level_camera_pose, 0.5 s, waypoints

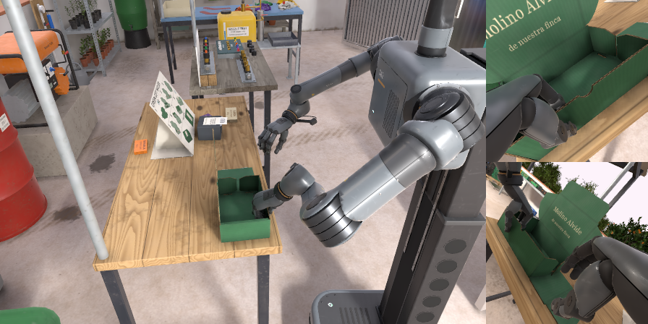R 91 733 1186, -32 90 -28, -68 -43 -60, 42, tips 17 18 124, 26 76 125, 6 76 124, -15 76 121. L 50 816 912, 5 98 21, 100 -3 -7, 0, tips 17 -38 123, 24 -53 125, 6 -51 123, -13 -48 121. Base. Camera 1655, -2 55 83, 100 3 0
R523683546468590472432457440042t500500500i500500500m500500500r500500500 L512704478505598521600497493000t500500500i500500500m500500500r500500500 B500500500

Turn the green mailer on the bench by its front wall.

Rt500499500i500499500 L514704477511598519594496467000t505470485i498521490m500505498r500504498
